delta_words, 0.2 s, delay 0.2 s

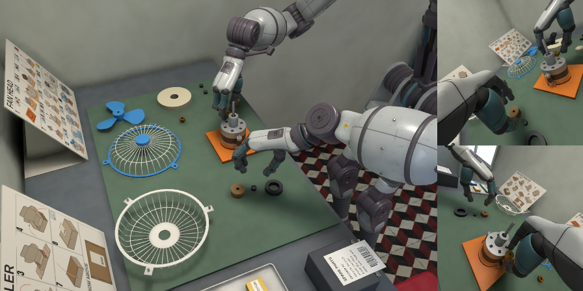R 15 735 956, -1 99 -10, -57 -9 -82, 13, tips 21 34 153, 24 82 155, 9 54 91. L 87 741 710, -21 98 4, 96 21 -17, 44, tips 21 -26 153, 34 -90 154, 9 -90 154. Base. Camera 844, -1 68 73, 100 2 0

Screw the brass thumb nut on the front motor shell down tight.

R left 1 up 1 tipnear 1 cw 8 tipright 1 close 7t501506500i501492499m500501502 L near 1 tipaway 0 close 1t500500500m500500500 B500500500
